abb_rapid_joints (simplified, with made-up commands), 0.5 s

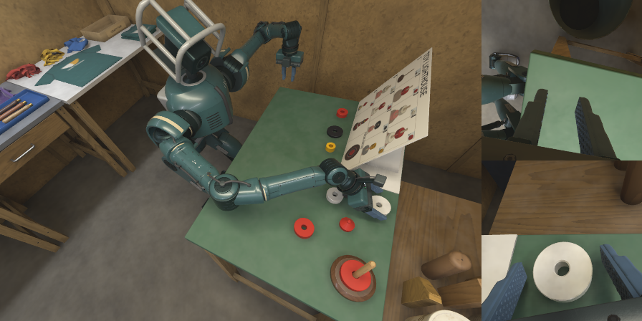R joints 90 23 -88 62 -117 48 35, 745 -123 835, 74 18 -64, 23 -97 0, 82. L joints 147 88 -118 131 111 -111 -44, 279 351 882, -1 1 -100, 100 0 -1, 32. Torso joints 184. Base. Camera 582 -551 1506, -37 49 -79, 88 46 -13
T_ROB_R: MoveAbsJ [90.0,22.9,-88.1,61.5,-117.0,47.7,34.8], v10, fine, tool0;
T_ROB_R: g_MoveTo 81.5;
T_ROB_L: MoveAbsJ [146.9,87.7,-117.9,130.7,111.4,-110.8,-43.9], v10, fine, tool0;
T_ROB_L: g_MoveTo 31.8;
Set_torso [184.2];
Set_base [0.0,0.0,0.0];

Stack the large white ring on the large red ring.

T_ROB_R: MoveAbsJ [88.4,21.9,-88.4,59.8,-118.0,45.9,34.9], v40, fine, tool0;
T_ROB_R: g_MoveTo 74.5;
Set_base [-0.2,0.0,0.0];
